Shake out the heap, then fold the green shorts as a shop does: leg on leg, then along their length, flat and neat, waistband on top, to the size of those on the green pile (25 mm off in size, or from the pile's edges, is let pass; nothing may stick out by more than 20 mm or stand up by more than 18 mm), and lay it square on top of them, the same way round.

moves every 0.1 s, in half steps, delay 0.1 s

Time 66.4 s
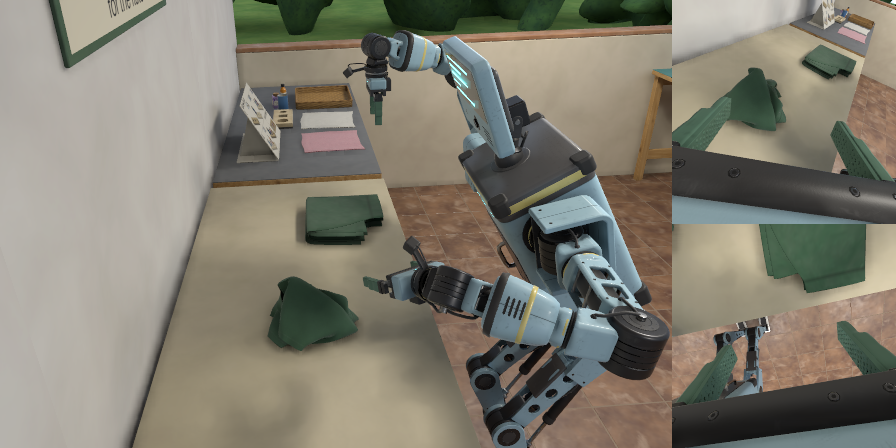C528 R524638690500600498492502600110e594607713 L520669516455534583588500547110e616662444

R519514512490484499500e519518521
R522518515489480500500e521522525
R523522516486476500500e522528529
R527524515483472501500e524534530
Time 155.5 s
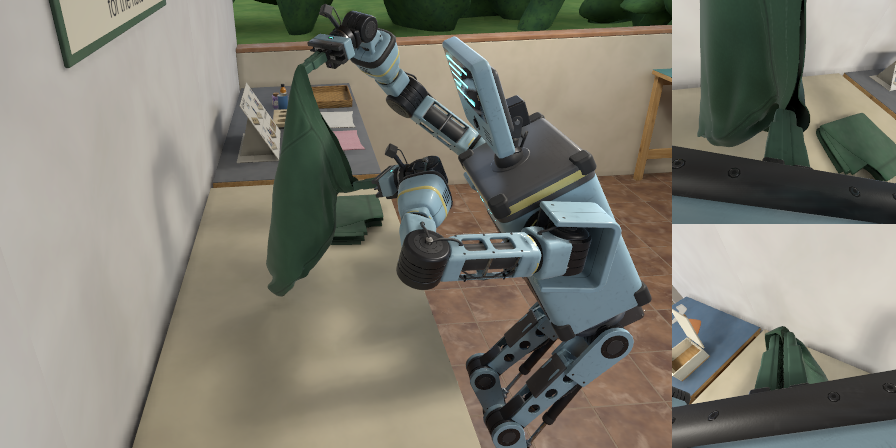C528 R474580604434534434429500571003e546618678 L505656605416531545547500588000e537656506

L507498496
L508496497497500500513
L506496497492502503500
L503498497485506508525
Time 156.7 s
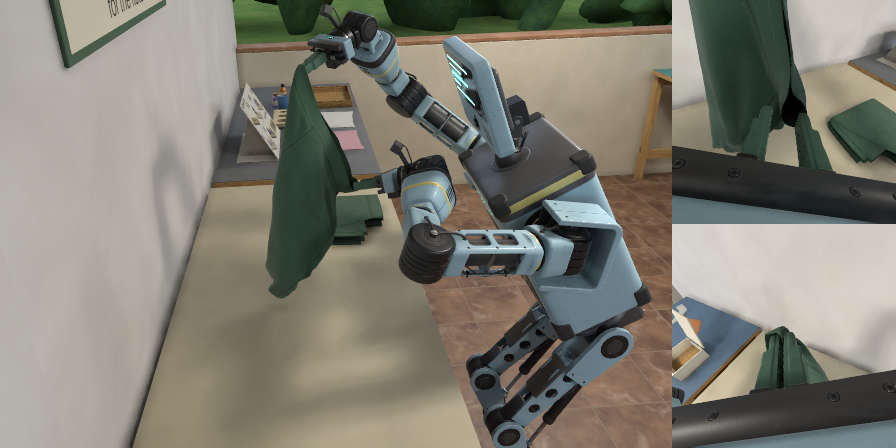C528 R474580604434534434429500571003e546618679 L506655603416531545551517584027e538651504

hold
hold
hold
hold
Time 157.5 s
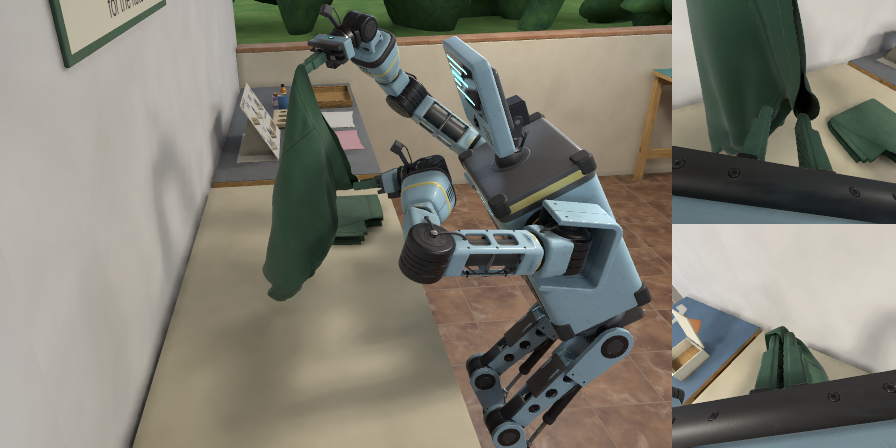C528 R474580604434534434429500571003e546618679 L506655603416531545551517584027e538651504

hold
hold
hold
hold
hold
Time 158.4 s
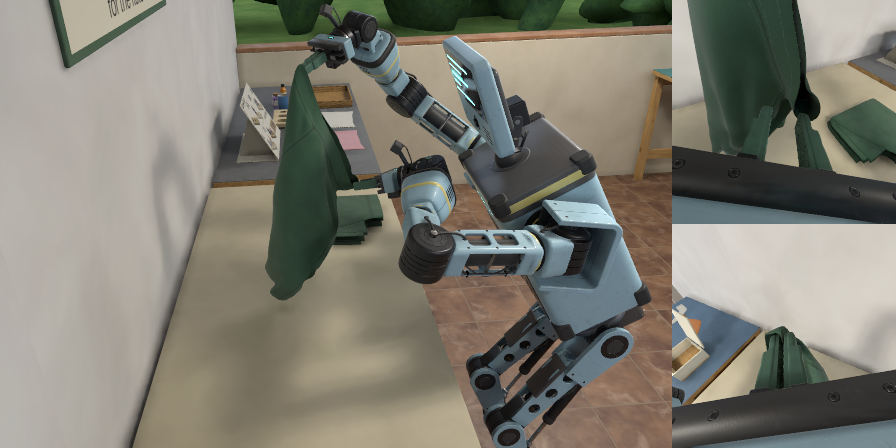C528 R474580604434534434429500571003e546618679 L506655603416531545551517584027e538651504

hold
hold
hold
hold
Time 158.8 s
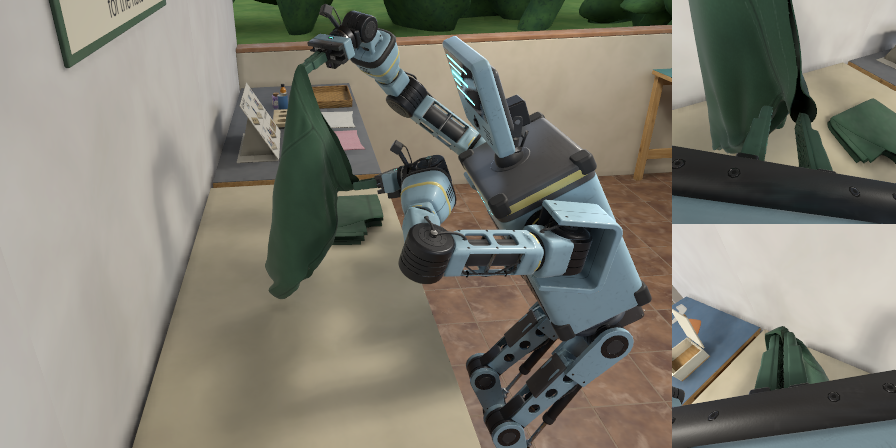C528 R474580604434534434429500571003e546618679 L506655603416531545551517584027e538651504

hold
hold
hold
hold
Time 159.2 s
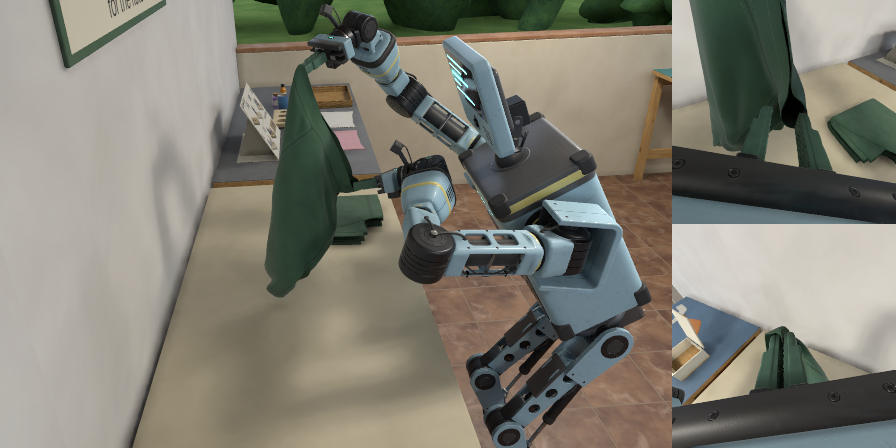C528 R474580604434534434429500571003e546618679 L506655603416531545551517584027e538651504

hold
hold
hold
hold
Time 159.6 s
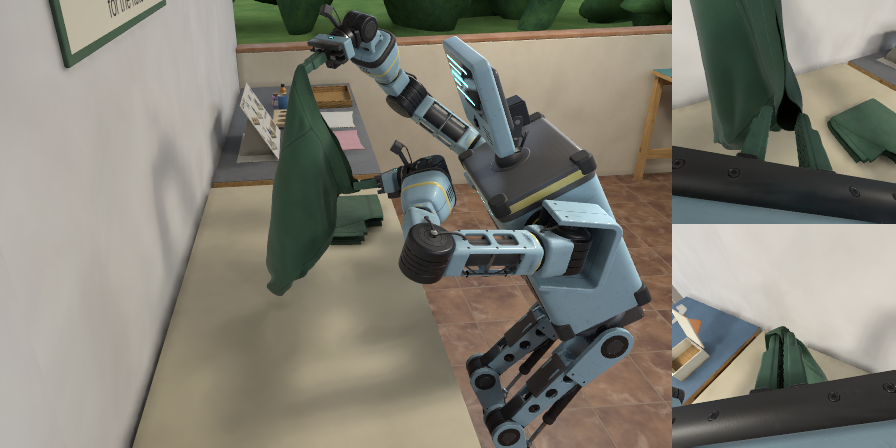C528 R474580604434534434429500571003e546618679 L506655603416531545551517584027e538651504

hold
hold
hold
hold
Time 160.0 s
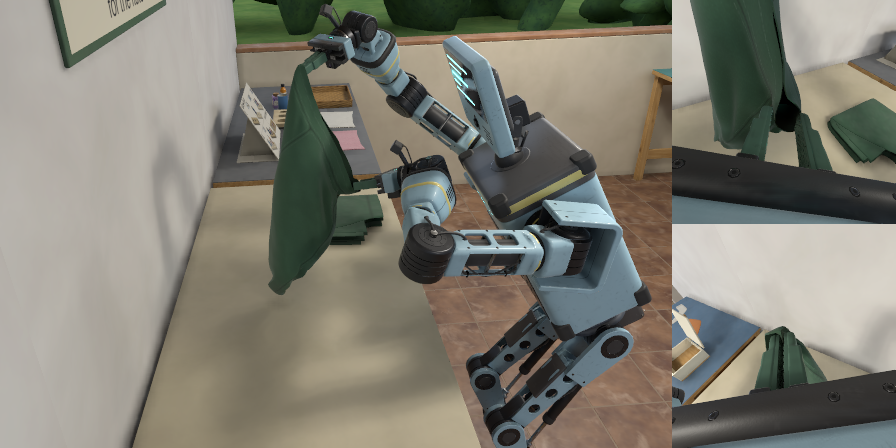C528 R474580604434534434429500571003e546618679 L506655603416531545551517584027e538651504

hold
hold
hold
hold
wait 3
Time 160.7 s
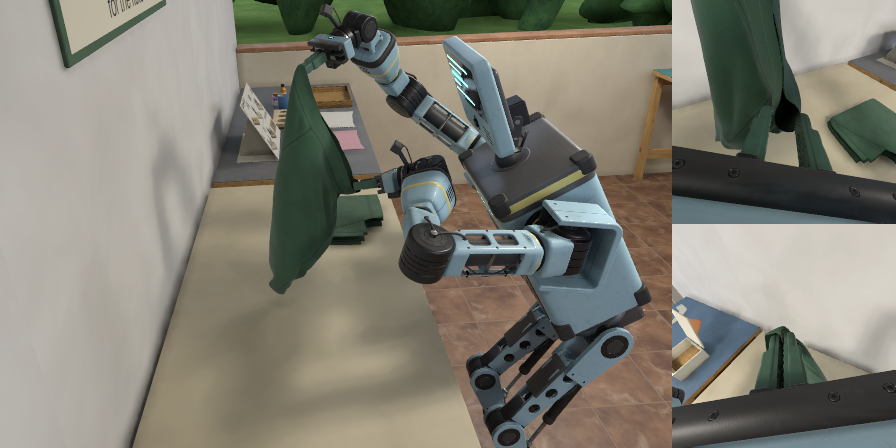C528 R474580604434534434429500571003e546618679 L506655603416531545551517584027e538651504

hold
hold
hold
hold
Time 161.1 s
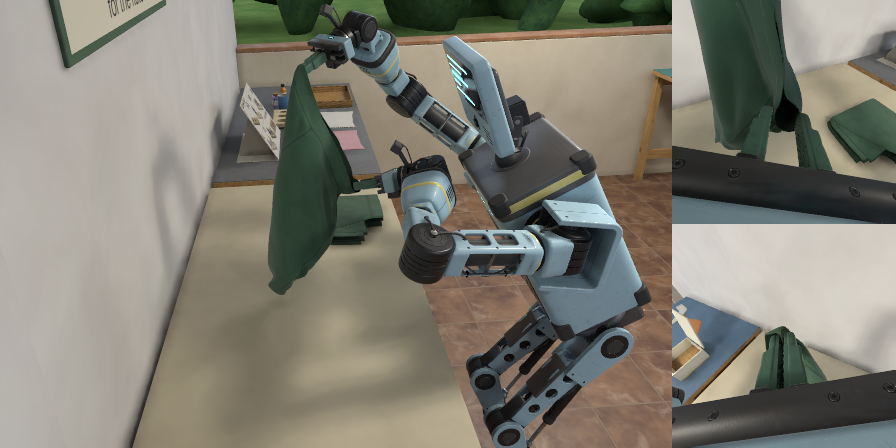C528 R474580604434534434429500571003e546618679 L506655603416531545551517584027e538651504

hold
hold
hold
hold
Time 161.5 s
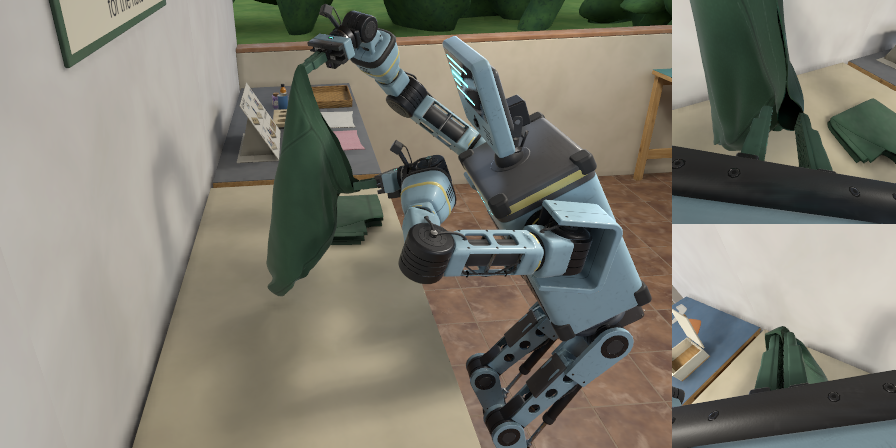C528 R474580604434534434429500571003e546618679 L506655603416531545551517584027e538651504

hold
hold
hold
hold
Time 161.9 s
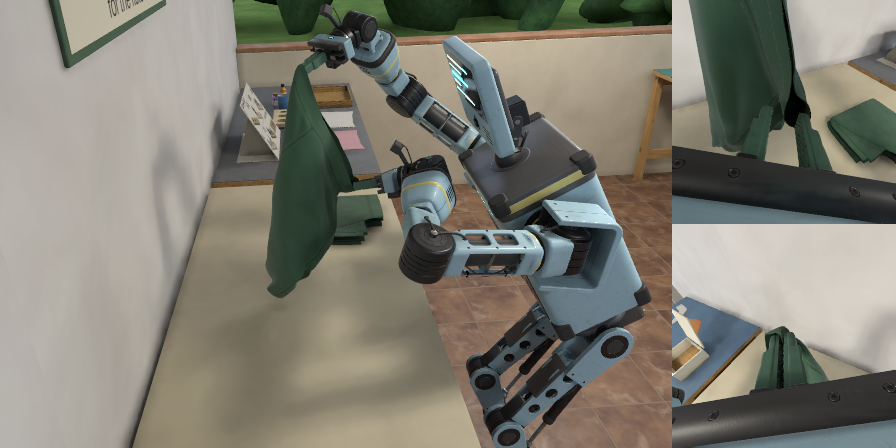C528 R474580604434534434429500571003e546618679 L506655603416531545551517584027e538651504

hold
hold
hold
hold
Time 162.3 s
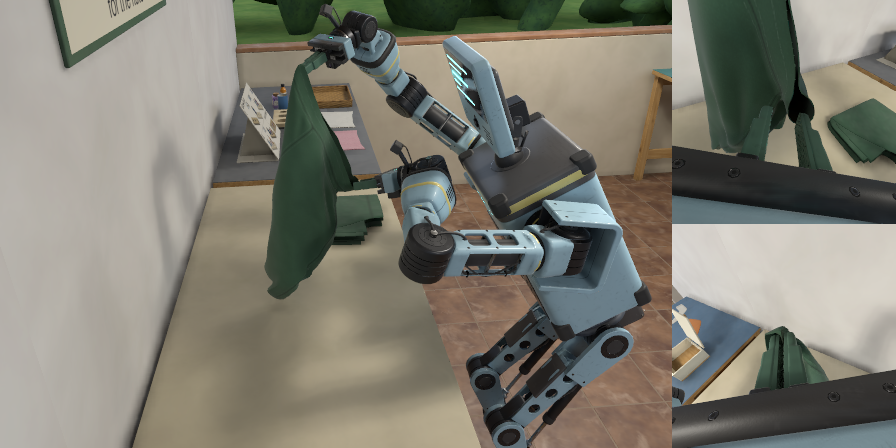C528 R474580604434534434429500571003e546618679 L506655603416531545551517584027e538651504

hold
hold
hold
hold
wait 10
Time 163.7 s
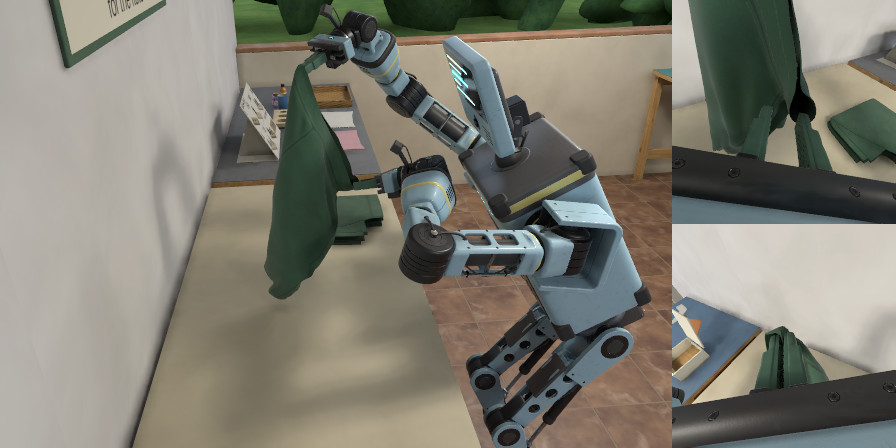C528 R474580604434534434429500571003e546618679 L506655603416531545551517584027e538651504

hold
hold
hold
hold
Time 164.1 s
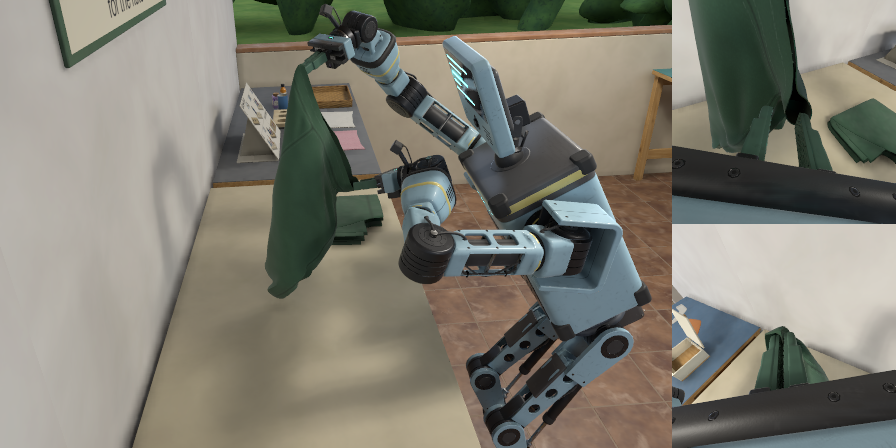C528 R474580604434534434429500571003e546618679 L506655603416531545551517584027e538651504

hold
hold
hold
hold
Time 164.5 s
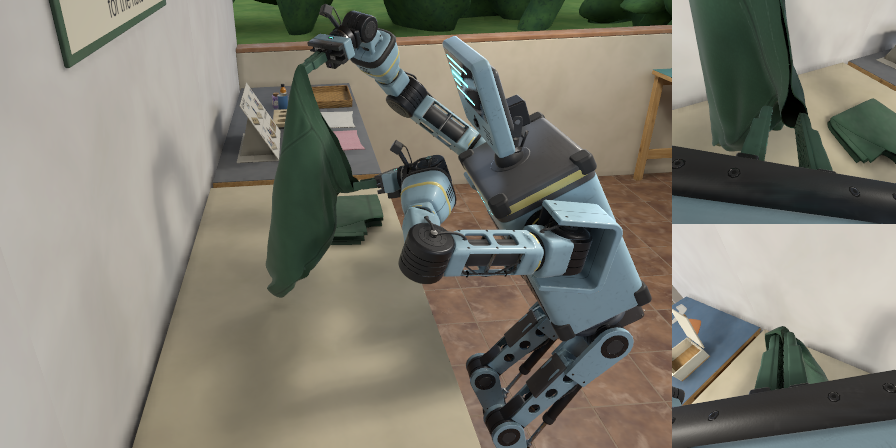C528 R474580604434534434429500571003e546618679 L506655603416531545551517584027e538651504

hold
hold
hold
hold
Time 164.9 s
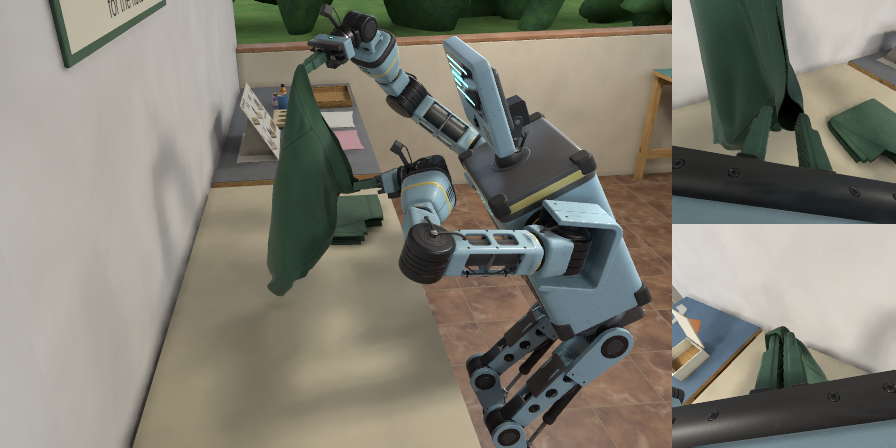C528 R474580604434534434429500571003e546618679 L506655603416531545551517584027e538651504

hold
hold
hold
hold
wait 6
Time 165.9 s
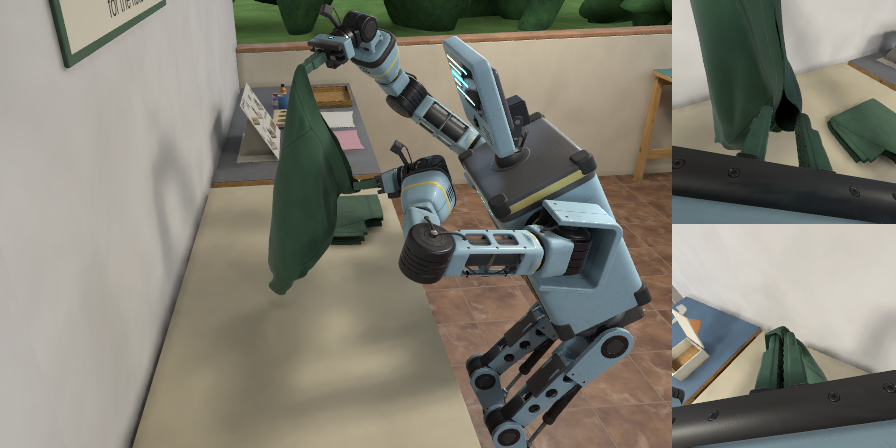C528 R474580604434534434429500571003e546618679 L506655603416531545551517584027e538651504

hold
hold
hold
hold
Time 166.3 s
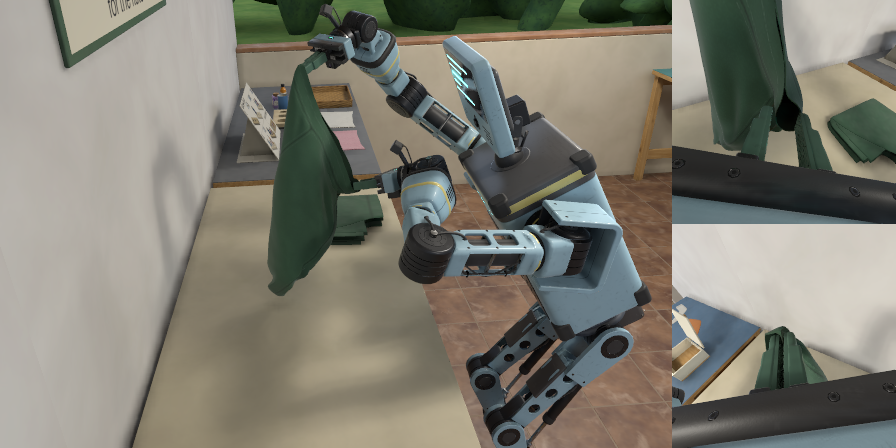C528 R474580604434534434429500571003e546618679 L506655603416531545551517584027e538651504

hold
hold
hold
hold
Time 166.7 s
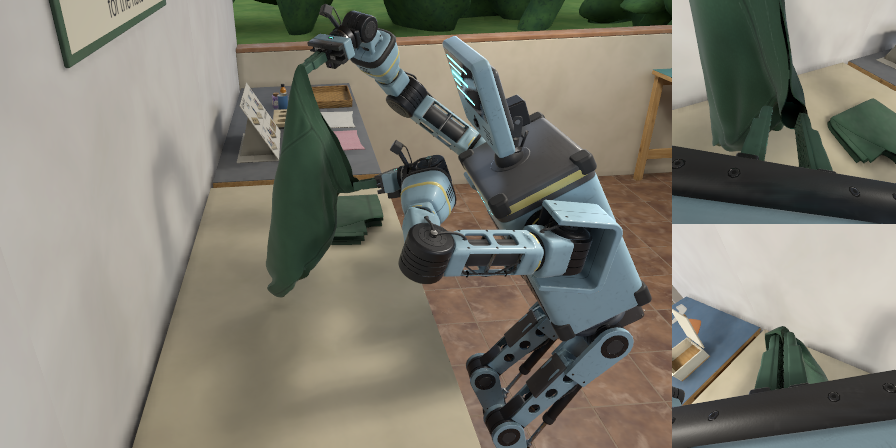C528 R474580604434534434429500571003e546618679 L506655603416531545551517584027e538651504

hold
hold
hold
hold
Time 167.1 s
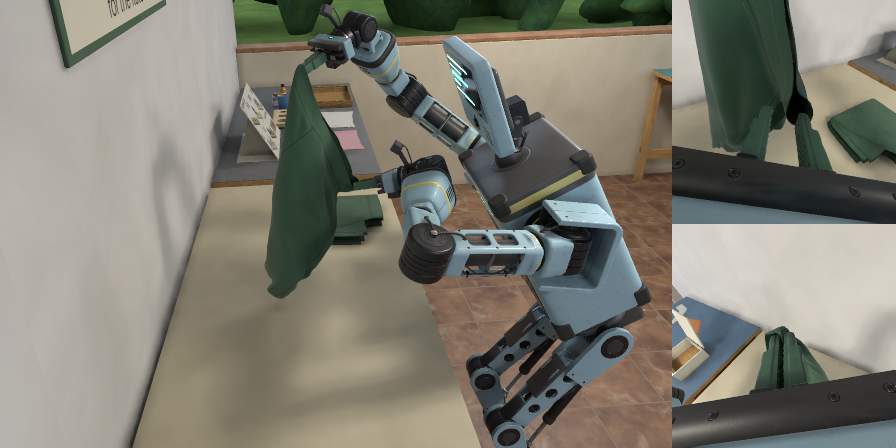C528 R474580604434534434429500571003e546618679 L506655603416531545551517584027e538651504

hold
hold
hold
hold
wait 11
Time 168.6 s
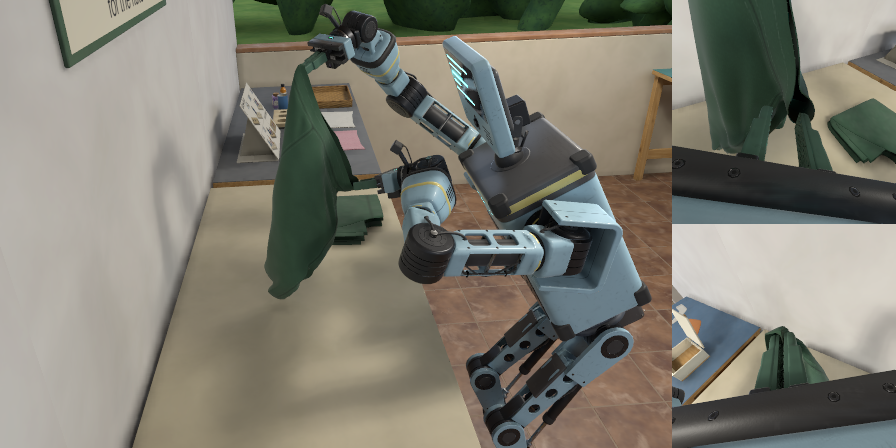C528 R474580604434534434429500571003e546618679 L506655603416531545551517584027e538651504

hold
hold
hold
hold
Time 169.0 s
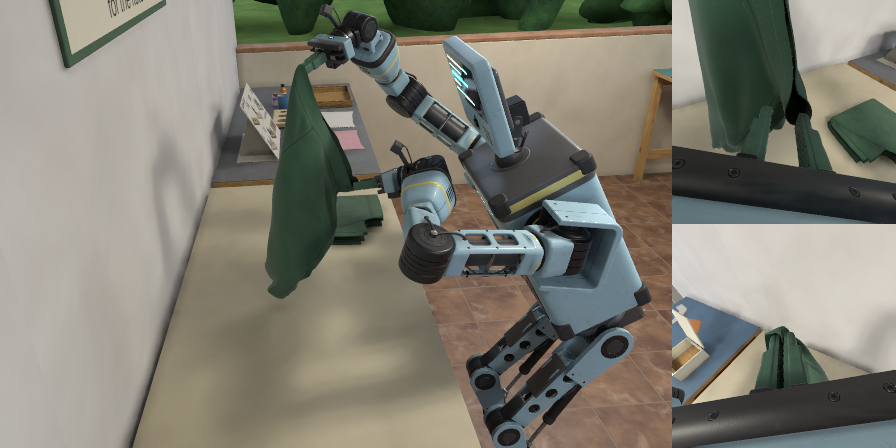C528 R474580604434534434429500571003e546618679 L506655603416531545551517584027e538651504

hold
hold
hold
hold
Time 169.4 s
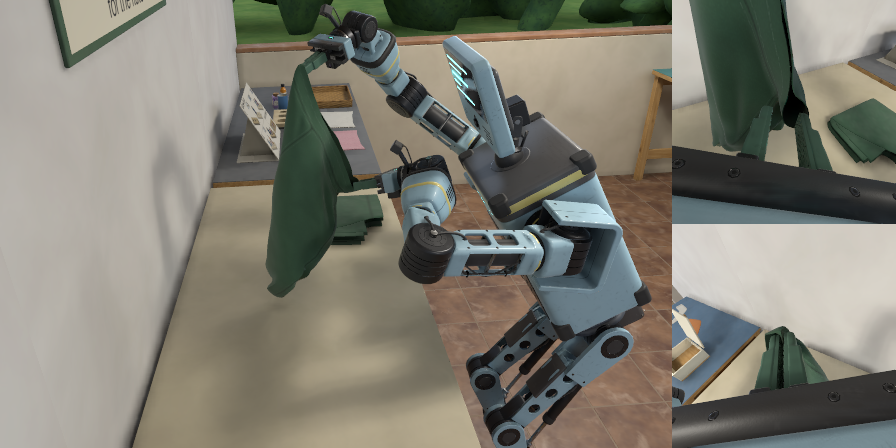C528 R474580604434534434429500571003e546618679 L506655603416531545551517584027e538651504

hold
hold
hold
hold
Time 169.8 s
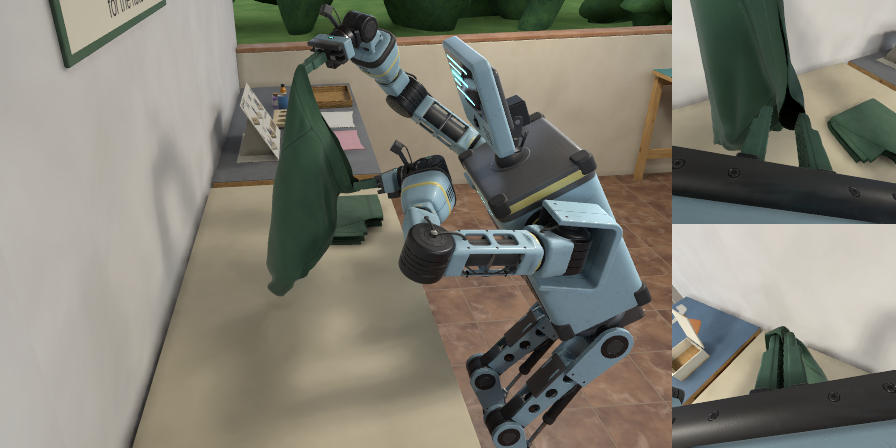C528 R474580604434534434429500571003e546618679 L506655603416531545551517584027e538651504

hold
hold
hold
hold
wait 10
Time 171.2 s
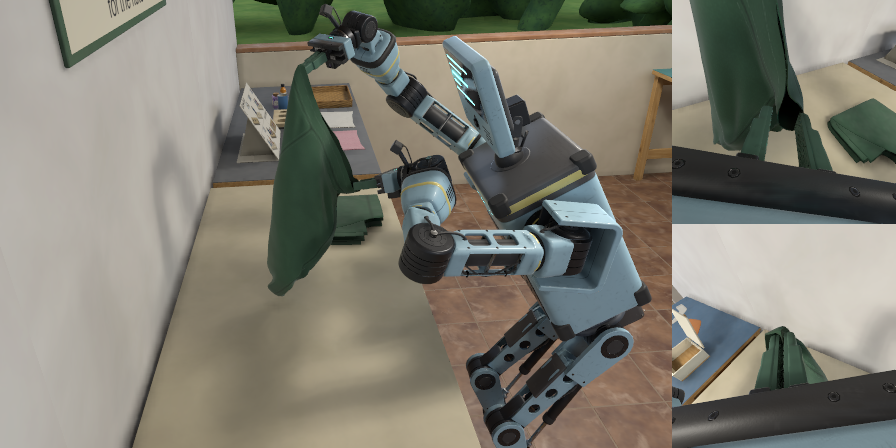C528 R474580604434534434429500571003e546618679 L506655603416531545551517584027e538651504

hold
hold
hold
hold
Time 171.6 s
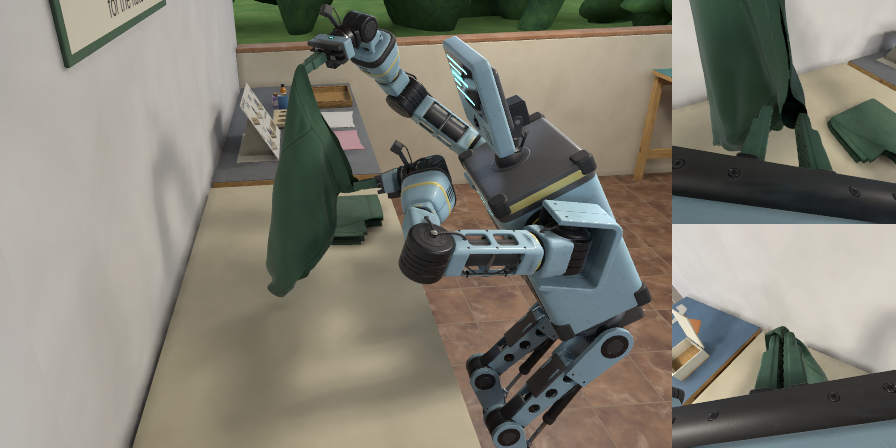C528 R474580604434534434429500571003e546618679 L506655603416531545551517584027e538651504

hold
hold
hold
hold
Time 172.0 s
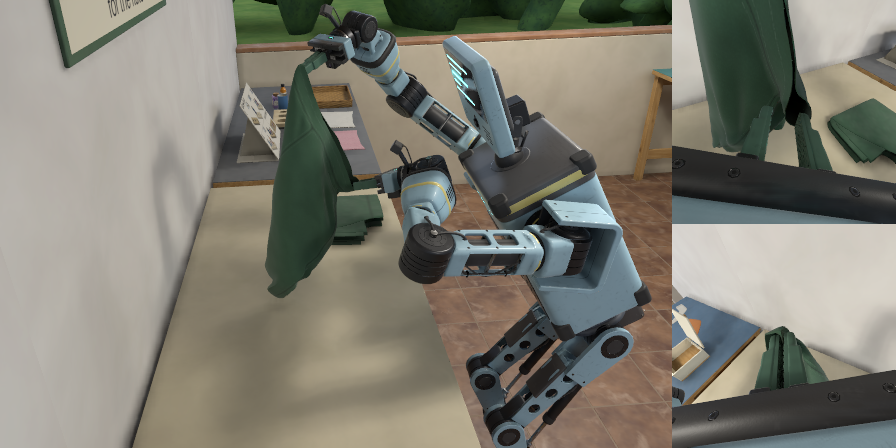C528 R474580604434534434429500571003e546618679 L506655603416531545551517584027e538651504

hold
hold
hold
hold
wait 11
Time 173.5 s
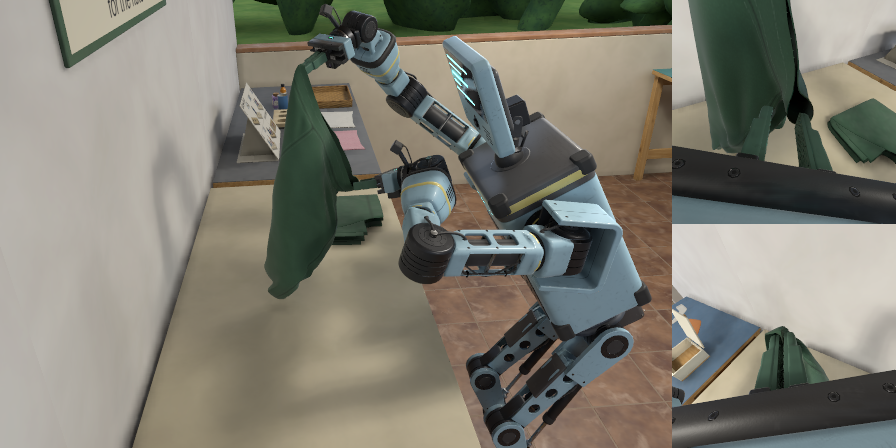C528 R474580604434534434429500571003e546618679 L506655603416531545551517584027e538651504

hold
hold
hold
hold
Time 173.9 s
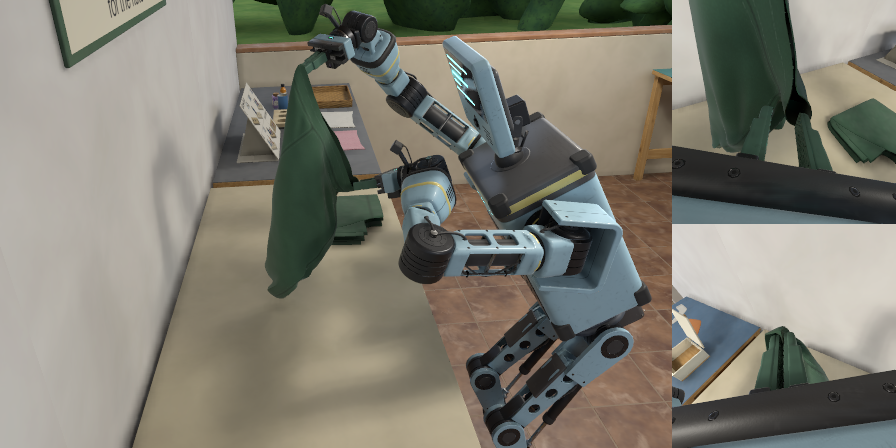C528 R474580604434534434429500571003e546618679 L506655603416531545551517584027e538651504

hold
hold
hold
hold
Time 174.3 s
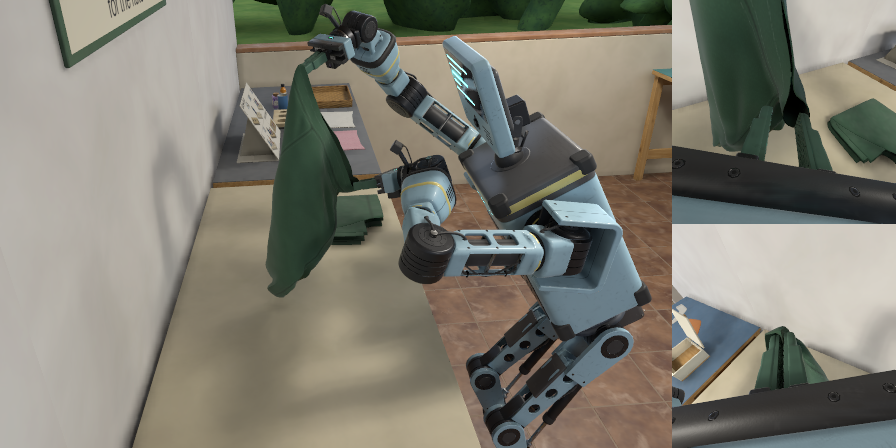C528 R474580604434534434429500571003e546618679 L506655603416531545551517584027e538651504

hold
hold
hold
hold
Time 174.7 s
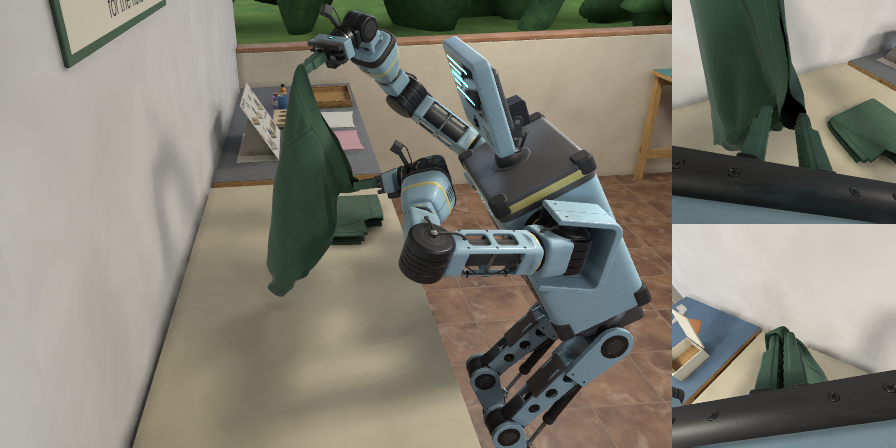C528 R474580604434534434429500571003e546618679 L506655603416531545551517584027e538651504

hold
hold
hold
hold
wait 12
